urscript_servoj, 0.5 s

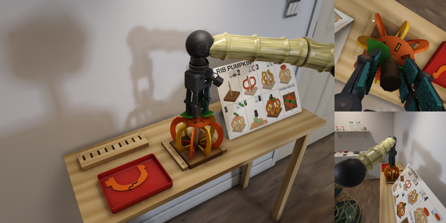R joints 112 29 86 88 109 98 -126, 778 -45 206, 0 0 -100, -10 99 0, 41. Torso joints 440. Camera 194 457 730, 69 -44 -58, -56 -83 -3
servoj([1.9538, 0.4988, 1.5062, 1.5329, 1.9076, 1.7035, -2.1996])
rq_move(162)
set_torso([0.440])

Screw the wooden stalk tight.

servoj([1.9446, 0.4978, 1.5196, 1.5301, 1.9004, 1.7124, -2.3685])
rq_move(253)
